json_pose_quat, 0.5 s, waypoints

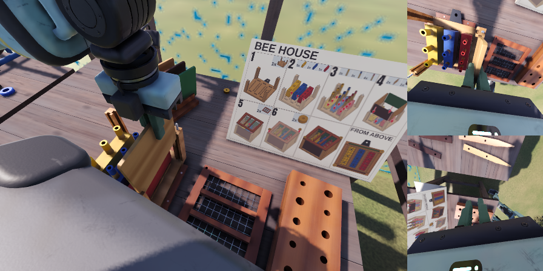R 440 -366 302, 0 0 -100, -86 -51 0, 14. L 339 223 215, 1 0 -100, 15 -99 0, 7. Base. Head 29 52. Camera 189 36 479, 55 30 -78, 48 -88 0
{"right": {"position": [0.440, -0.366, 0.302], "rotation": [0.000, 0.868, -0.497, -0.002], "gripper": 0.014}, "left": {"position": [0.339, 0.223, 0.215], "rotation": [0.001, 0.997, 0.075, 0.007], "gripper": 0.007}, "base": [0.000, 0.000, 0.000], "head": [0.500, 0.899]}

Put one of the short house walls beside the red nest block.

{"left": {"position": [0.340, 0.223, 0.137], "rotation": [0.002, 0.997, 0.075, 0.004], "gripper": 0.000}}
